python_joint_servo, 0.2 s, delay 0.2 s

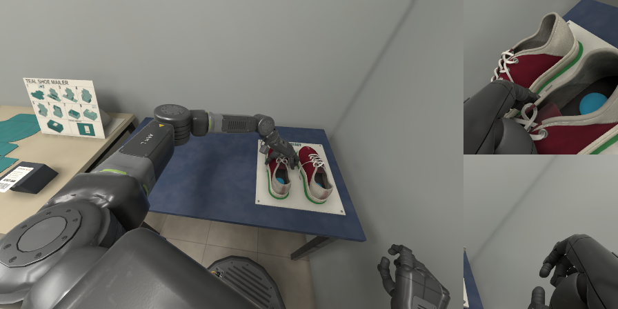R joints -42 12 8 138 -96 -4 109, 335 -266 133, 84 -1 -54, 54 0 84, 5, tips 18 32 107, 18 61 108, 6 43 74, -10 40 66, -21 39 59. L joints 82 28 -97 72 108 -44 -41, 551 62 58, 0 0 -100, -29 96 0, 96, tips 15 12 123, 21 -102 125, 4 -106 125, -13 -107 122, -28 -104 102. Torso joints 276. Base. Head 29 46. Camera 88 38 604, 57 33 -75, 48 -88 -3
right.servo_j([-0.739, 0.213, 0.140, 2.404, -1.670, -0.071, 1.908])
right.gripper.move(0.005)
right.move_thumb(0.018, 0.032, 0.107)
right.move_index(0.018, 0.061, 0.108)
right.move_middle(0.006, 0.043, 0.074)
right.move_ring(-0.010, 0.040, 0.066)
right.move_little(-0.021, 0.039, 0.059)
left.servo_j([1.426, 0.495, -1.701, 1.265, 1.888, -0.761, -0.708])
left.gripper.move(0.096)
left.move_thumb(0.015, 0.012, 0.123)
left.move_index(0.021, -0.102, 0.125)
left.move_middle(0.004, -0.106, 0.125)
left.move_ring(-0.013, -0.107, 0.122)
left.move_little(-0.028, -0.104, 0.102)
torso.move(0.276)
base.move(0.000, 0.000, 0.000)
head.move(0.498, 0.800)

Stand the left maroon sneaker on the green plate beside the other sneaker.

right.servo_j([-0.739, 0.212, 0.141, 2.406, -1.665, -0.070, 1.902])
right.move_index(0.018, 0.061, 0.107)
right.move_little(-0.021, 0.039, 0.060)
left.servo_j([1.591, 0.610, -1.707, 1.457, 1.905, -0.840, -0.583])
left.move_index(0.021, -0.106, 0.124)
left.move_middle(0.004, -0.107, 0.125)
left.move_little(-0.028, -0.104, 0.103)
head.move(0.497, 0.800)
